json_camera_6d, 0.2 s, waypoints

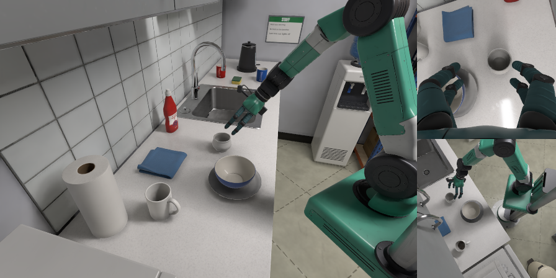R 105 -60 882, -58 64 50, 33 -37 87, 93, tips 18 -55 147, 18 54 147, -18 55 147, -18 -55 146. Camera 1520, 0 -82 -57
{"arm": {"position": [0.105, -0.060, 0.882], "rotation": [-0.741, -0.672, -0.005, 0.332, -0.373, 0.866], "gripper": 0.093, "thumb": [0.018, -0.055, 0.147], "index": [0.018, 0.054, 0.147], "middle": [-0.018, 0.055, 0.147], "ring": [-0.018, -0.055, 0.146]}}

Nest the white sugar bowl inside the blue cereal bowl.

{"arm": {"position": [0.087, -0.067, 0.915], "rotation": [-0.774, -0.596, -0.215, 0.208, -0.559, 0.803], "gripper": 0.094, "thumb": [0.018, -0.055, 0.147], "index": [0.018, 0.055, 0.147], "middle": [-0.018, 0.055, 0.147], "ring": [-0.018, -0.055, 0.147]}}
